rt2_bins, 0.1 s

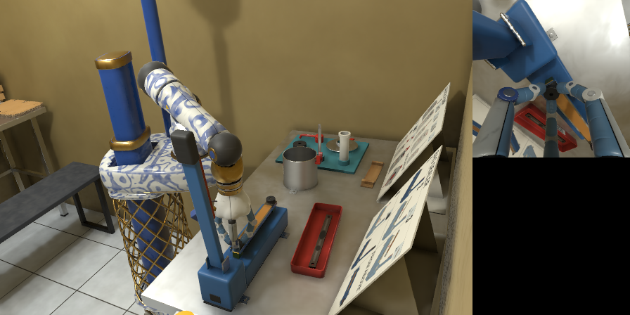R 299 -510 904, 0 -1 -100, -12 99 -1, 21, tips 0 -18 145, 16 9 145, -16 10 145. Base. Camera 476 -1286 1533, -17 88 -45, 98 15 -10

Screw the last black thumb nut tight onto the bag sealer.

0 128 128 128 128 127 86 244 128 128 128 128 128 128 128 128 128 128 128 128
